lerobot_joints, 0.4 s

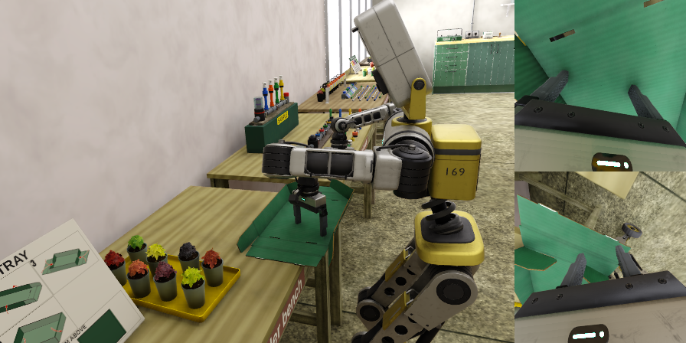R joints 98 98 -110 125 -87 75 -98, 292 -361 854, 3 21 -98, -83 -54 -14, 55. L joints 96 9 -113 106 90 -67 151, 336 -16 815, 0 0 -100, 82 -57 0, 110. Torso joints 361. Base. Camera 78 1131 1454, 33 -88 -35, -94 -32 -9
{"right_j1.pos": 98.4, "right_j2.pos": 98.2, "right_j3.pos": -110.0, "right_j4.pos": 125.1, "right_j5.pos": -87.4, "right_j6.pos": 74.6, "right_j7.pos": -97.8, "right_grip.pos": 50, "left_j1.pos": 95.8, "left_j2.pos": 8.8, "left_j3.pos": -113.5, "left_j4.pos": 105.9, "left_j5.pos": 89.7, "left_j6.pos": -66.5, "left_j7.pos": 151.1, "left_grip.pos": 100, "t1.pos": 361.0, "forward.pos": 0.0, "left.pos": 0.0, "turn_left.pos": 0.0}

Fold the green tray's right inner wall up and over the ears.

{"right_j1.pos": 102.1, "right_j2.pos": 110.6, "right_j3.pos": -114.6, "right_j4.pos": 118.8, "right_j5.pos": -82.9, "right_j6.pos": 76.3, "right_j7.pos": -133.2, "right_grip.pos": 50, "left_j1.pos": 94.6, "left_j2.pos": 8.1, "left_j3.pos": -115.4, "left_j4.pos": 104.6, "left_j5.pos": 89.2, "left_j6.pos": -65.0, "left_j7.pos": 151.0, "left_grip.pos": 100, "t1.pos": 359.3, "forward.pos": -0.1, "left.pos": 0.0, "turn_left.pos": 0.0}
